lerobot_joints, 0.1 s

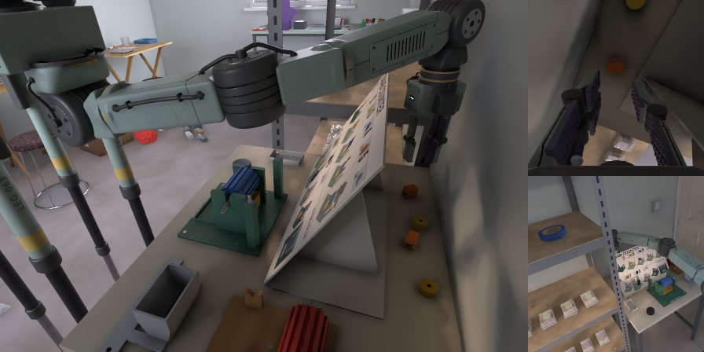R joints 7 100 -87 51 -85 98 -70, 862 221 118, 2 0 -100, -91 -42 -2, 34. Torso joints 620. Base. Camera 753 -410 435, -30 78 -54, 94 33 -5
{"j1.pos": 6.5, "j2.pos": 100.2, "j3.pos": -86.7, "j4.pos": 50.6, "j5.pos": -84.6, "j6.pos": 98.2, "j7.pos": -70.1, "grip.pos": 28, "t1.pos": 619.5, "forward.pos": 0.0, "left.pos": 0.0, "turn_left.pos": 0.0}

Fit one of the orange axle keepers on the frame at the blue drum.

{"j1.pos": 5.7, "j2.pos": 98.6, "j3.pos": -87.5, "j4.pos": 48.8, "j5.pos": -85.0, "j6.pos": 97.6, "j7.pos": -77.1, "grip.pos": 28, "t1.pos": 619.5, "forward.pos": 0.1, "left.pos": 0.0, "turn_left.pos": 0.0}
